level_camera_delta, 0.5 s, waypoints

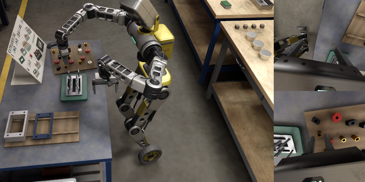R -413 1252 1507, 0 100 0, -41 0 91, 30. L -109 1140 1129, 0 100 0, -99 0 -14, 110. Base. Camera 1320, 4 71 71, 100 -6 0

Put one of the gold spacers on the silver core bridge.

R500535500500499500500 L500500500 B500500500
